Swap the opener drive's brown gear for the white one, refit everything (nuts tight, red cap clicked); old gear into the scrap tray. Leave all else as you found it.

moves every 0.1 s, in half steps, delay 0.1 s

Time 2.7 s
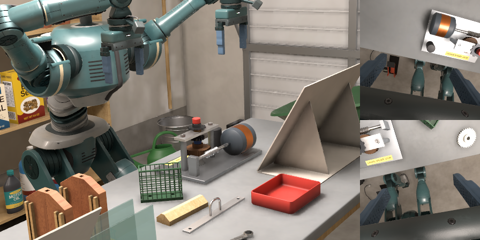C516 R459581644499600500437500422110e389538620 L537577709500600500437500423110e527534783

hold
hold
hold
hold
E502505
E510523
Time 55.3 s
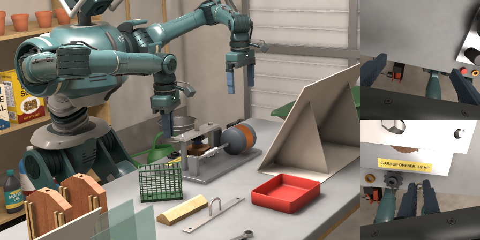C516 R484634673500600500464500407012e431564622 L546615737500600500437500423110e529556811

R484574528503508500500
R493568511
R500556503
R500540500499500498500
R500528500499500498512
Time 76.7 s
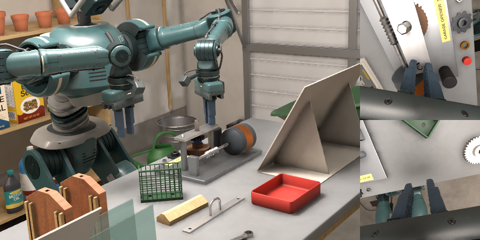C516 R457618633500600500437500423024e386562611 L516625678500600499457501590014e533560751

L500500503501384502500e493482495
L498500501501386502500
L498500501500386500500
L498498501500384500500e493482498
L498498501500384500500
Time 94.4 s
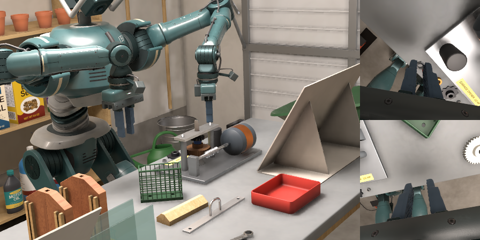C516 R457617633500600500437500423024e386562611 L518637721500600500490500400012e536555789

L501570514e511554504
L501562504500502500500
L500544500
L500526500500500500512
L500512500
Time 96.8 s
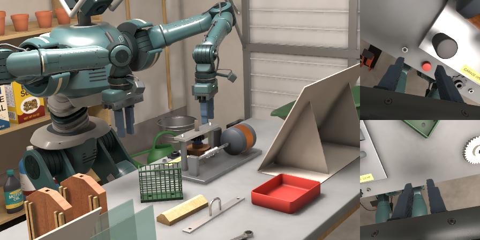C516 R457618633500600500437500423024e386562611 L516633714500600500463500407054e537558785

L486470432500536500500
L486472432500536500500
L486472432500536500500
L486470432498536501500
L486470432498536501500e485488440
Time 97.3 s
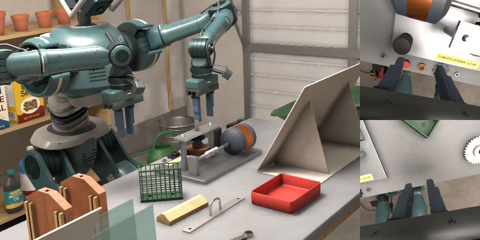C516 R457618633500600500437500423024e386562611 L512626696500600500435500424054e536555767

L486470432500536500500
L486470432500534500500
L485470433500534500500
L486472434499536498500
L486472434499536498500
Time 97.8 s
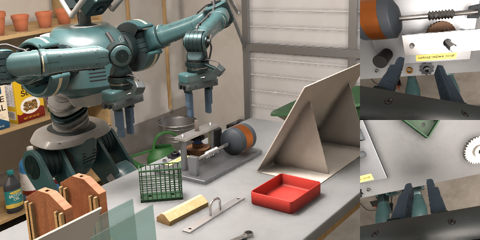C516 R457617633500600500437500423024e386562611 L508618678500600500414500449054e531553751

L488474438500532500500
L491480451500524500500
L494486467498524501500e483496473
L497492484500546500500e492498491
L499498496499572498500e499504496
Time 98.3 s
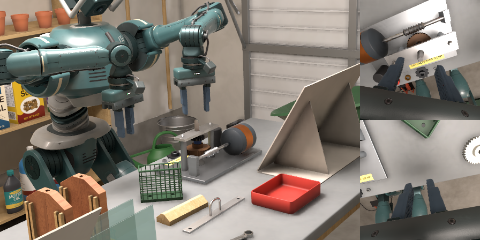C516 R457617633500600500437500423024e386562611 L505612665499600500403499475054e525553738

L500502500500586500500
L500500500500590500500
L500500500500590500500
L500502500500584500500e504510502
L500516500500552500500
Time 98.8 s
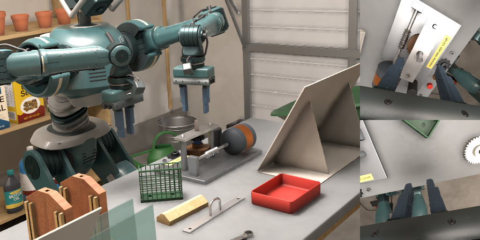C516 R457618633500600500437500423024e386562611 L505612665500600500414500551054e526557737

L500530500500520500500
L500546500
L500556500
L500554500
L500542500
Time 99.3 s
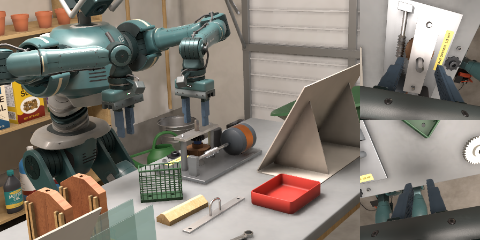C516 R457618633500600500437500423024e386562611 L505623665500600500423500564054e527562737

L500530500
L500522500
L500512500
hold
hold
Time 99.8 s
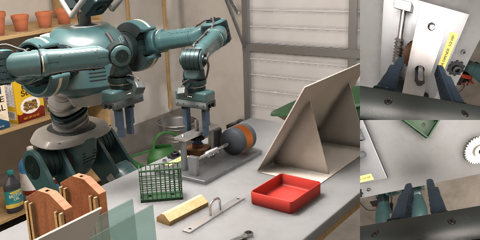C516 R457618633500600500437500423024e386562611 L505629665500600500423500564054e528566736

L500500500500500500460
L500500500500500500460
L500500500500500500460
L500498500500500500460
L500500500500500500490
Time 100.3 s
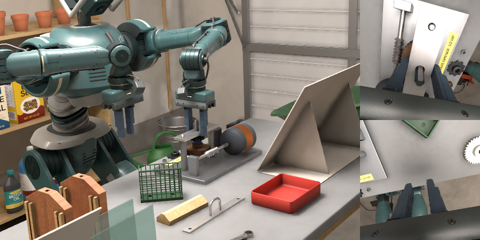C516 R457618633500600500437500423024e386562611 L505629665500600500423500564040e528566736

L500500500500500500490
L500500500500500500490
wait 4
L500486500e497486500
L500470500e497478503
L500452500e496474501
L500446500e497474505
L500454500
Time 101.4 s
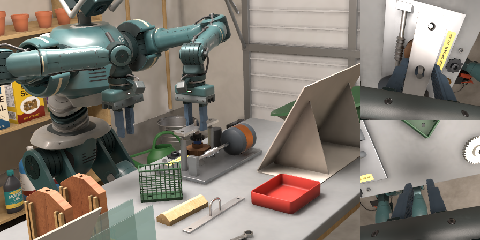C516 R457617633500600500437500423024e386562611 L505623665500600500423500564040e527562737

L500468500
L500482500
hold
hold
hold
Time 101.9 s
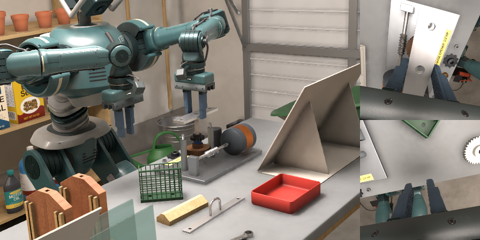C516 R457618633500600500437500423024e386562611 L505616665500600500423500564040e527559737

L502488506
R501500502500500500528 L508476517
R517498512 L522480537
R536496525 L535492559
R561494541 L547500581e535496582
R578492553 L551500592e535498598
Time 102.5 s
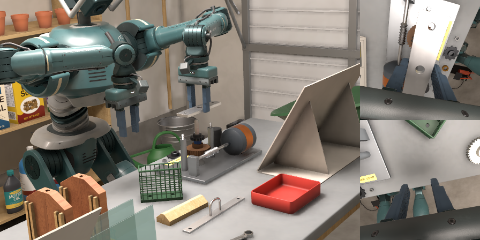C516 R461617636500600500437500423042e390561611 L509613672500600500423500564040e530558745

R589492560 L553502598e530504601
R592492560 L553502598e523508602
R592492560 L555502597e516510603
R590490561502500499500 L555502597e509512603
R591490563 L555502597e502514601
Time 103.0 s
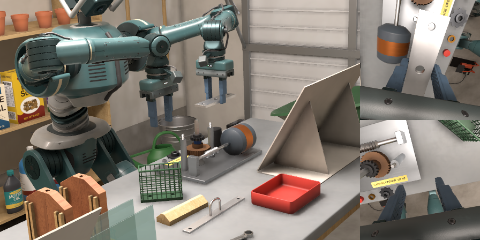C516 R484615650500600500436500423052e417556617 L524613697500600500423500564040e537559772

R588494558 L552502597e495518602
R572502548 L552502597e488518597
R554514536 L552502597e481518595
R532538521 L551502592e478522587
R513564507 L548502585e476522576
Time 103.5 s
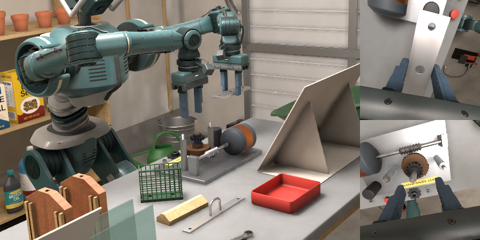C516 R504615664500600500436500423052e438556629 L538614723500600500423500564040e535563798

R503572500 L537500565e480514555
R500566500 L525500544
R499550498500500500500 L512500521
R500532500
R500514500 L500498500
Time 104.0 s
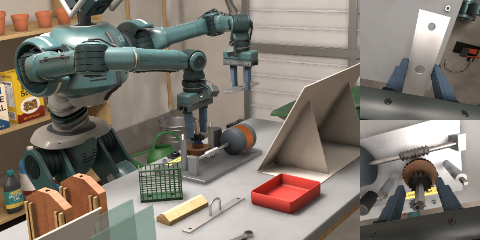C516 R506631665500600500437500423052e441564630 L546615738500600500423500564040e531567812

R500504500
hold
R499500498500500500460
R499500498500500500460
R500500500500500500460
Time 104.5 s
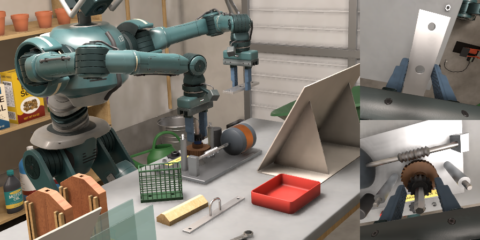C516 R506633665500600500437500423045e441565630 L546615738500600500423500564040e531567812

R500500500500500500460
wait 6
R502498499
hold
hold
hold
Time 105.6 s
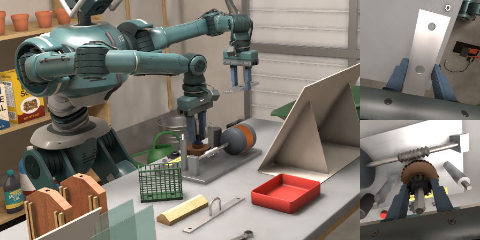C516 R506633665500600500437500423037e441565630 L546615738500600500423500564040e531567811

R500480497
R500460497
R499442498
R499434498
R496432498
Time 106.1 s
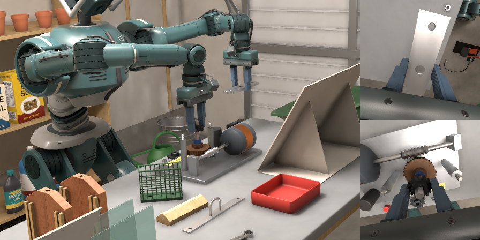C516 R506624665500600500437500423037e440562630 L546615738500600500423500564040e531567811

R490442498
R471468495
R451496496
R428520494e446496464
R411532492
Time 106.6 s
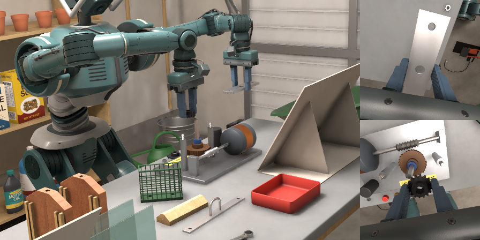C516 R498615664500600500437500423037e435556627 L546615738500600500423500564040e531567811

R403536491
R400538490
R403542491
R408546491
R428558494
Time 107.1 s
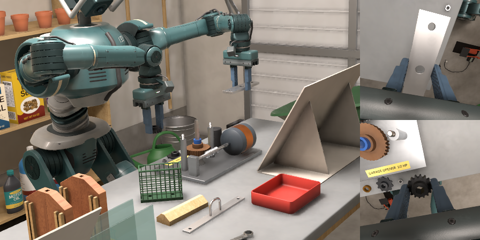C516 R473626662500600500437500423037e416559616 L546615738500600500423500564040e531568811

R452572495e474528487
R478582498
R493584501
R500578500
R502564499
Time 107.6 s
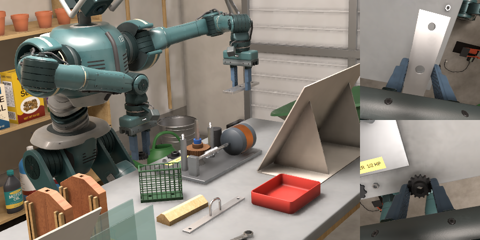C516 R464645661499600501437500423037e410568613 L546615738500600500423500564040e531567811

R500546500
R500530500499500498515
R500514500
R500504500
hold
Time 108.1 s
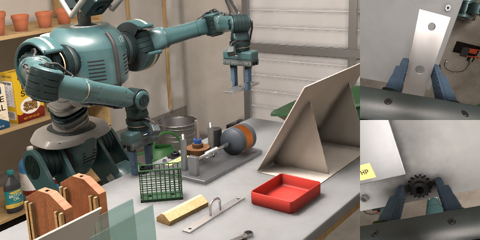C516 R464654661500600500437500423052e412574613 L546615738500600500423500564040e531567811

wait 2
R500478500
R500456500
R506434501e494462502
R514424502500500500485e499454506
R539422504
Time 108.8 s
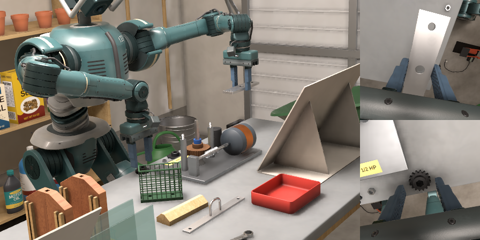C516 R464646661500600500436500423052e411569613 L546615738500600500423500564040e531567811

R562430507
R582434509501500502500
R592438509
R594442509
R594444509
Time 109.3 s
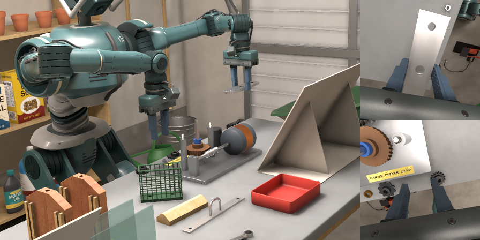C516 R481628662500600500436500423037e422561618 L546615738500600500423500564040e531567811

R590444510
R583452508
R562476507
R541504503
R518540501
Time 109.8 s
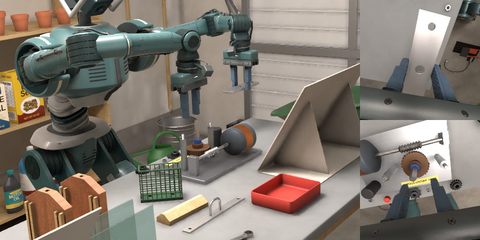C516 R503615664500600500437500423037e437557629 L547615738500600500423500564040e531567811

R507568499e510526500
R500578500
R500570500
R500552500
R500534500
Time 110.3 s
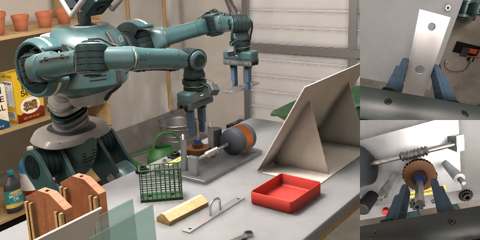C516 R506631665500600500437500423037e441564630 L546615738500600500423500564040e531567811

R500516500
hold
hold
R500500500500500500463
hold
hold
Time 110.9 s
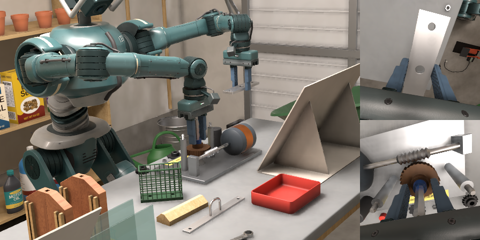C516 R506635664500600500437500423035e441566629 L546615738500600500423500564040e531567811

hold
hold
hold
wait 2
R500480500
R500458500
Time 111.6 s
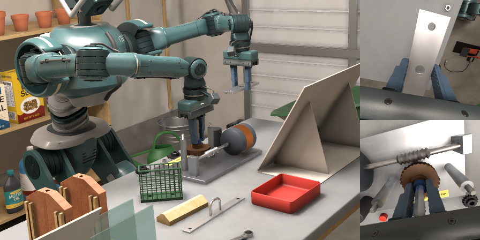C516 R506635665500600500437500423022e441566629 L546615738500600500423500564040e531567811

R497438500
R497432500
R499428498
R496434501
R485458504
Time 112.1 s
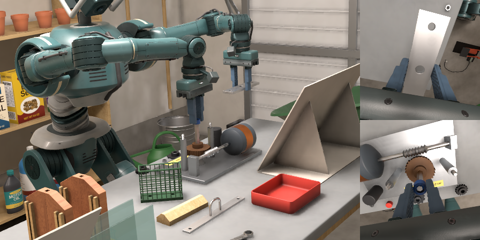C516 R506618665500600500437500423022e440559630 L547615738500600500423500564040e531567811

R474488506
R453522509e474498480
R434546514e463506470
R421560517e462516469
R417566518e459518469
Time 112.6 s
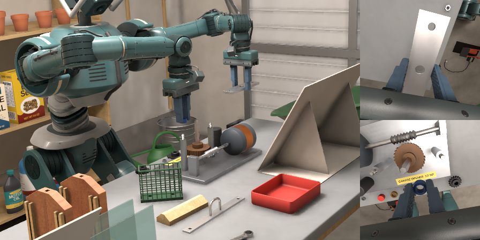C516 R494621667500600500437500423022e434557626 L546615738500600500423500564040e531567811

R415568519e462520472
R420568518
R437576514
R458582508
R478578505
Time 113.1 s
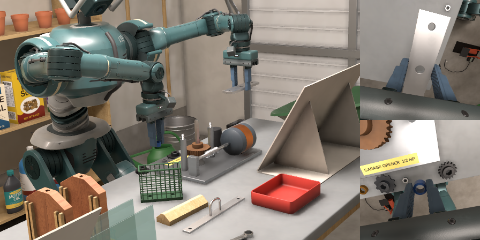C516 R475640671500600500437500423022e425564619 L546615738500600500423500564040e531567811

R493566501
R500548500
R501532502500500500515
R501516502
hold
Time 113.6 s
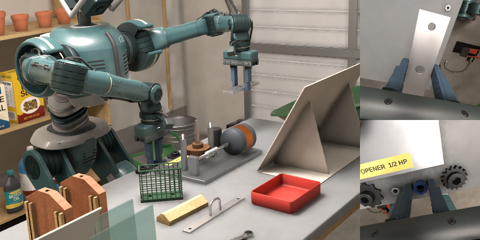C516 R473654672500600501437500423032e427572619 L546615738500600500423500564040e531567811

hold
hold
hold
R499478498
R502456499
R506436498
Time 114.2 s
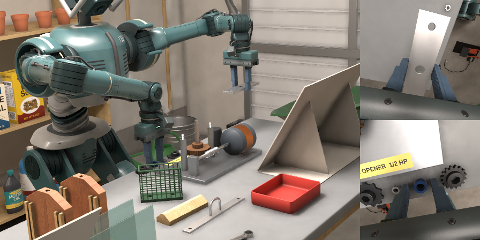C516 R473651672500600500437500423037e427572619 L547615738500600500423500564040e531567811

R513426497500500500506e491456502
R532422492e502456509
R552424489e515464516
R573428485e528470522
R581432483
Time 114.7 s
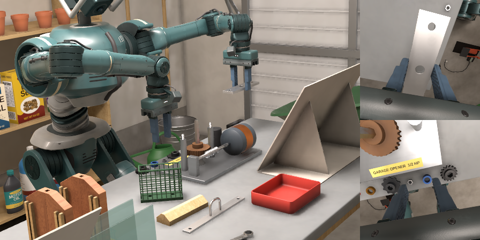C516 R482632670500600500436500423043e426562620 L546615738500600500423500564040e531567811

R583434482
R581438483
R572448484
R557466488
R535498492
